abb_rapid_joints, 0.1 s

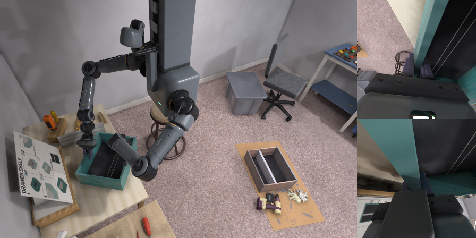R joints 78 32 -122 88 -22 -9 -92, 538 -101 967, 30 39 -87, -80 59 -1, 23. L joints 62 24 -99 104 -69 -22 39, 312 40 967, -11 -14 -99, 81 -59 0, 17. Torso joints 786. Base. Camera 503 874 2222, -38 -57 -72, -86 51 5
T_ROB_R: MoveAbsJ [78.5,31.7,-121.5,87.7,-22.2,-8.8,-92.3], vmax, fine, tool0;
T_ROB_R: g_MoveTo 23.5;
T_ROB_L: MoveAbsJ [62.2,24.0,-98.9,104.4,-69.1,-21.9,39.4], vmax, fine, tool0;
T_ROB_L: g_MoveTo 17.3;
Set_torso [786.4];
Set_base [0.0,0.0,0.0];

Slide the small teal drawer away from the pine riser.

T_ROB_R: MoveAbsJ [78.6,32.1,-121.7,87.7,-21.7,-7.8,-93.4], vmax, fine, tool0;
T_ROB_R: g_MoveTo 49.6;
T_ROB_L: MoveAbsJ [62.2,24.5,-98.7,104.5,-69.1,-21.9,40.0], vmax, fine, tool0;
T_ROB_L: g_MoveTo 50.3;
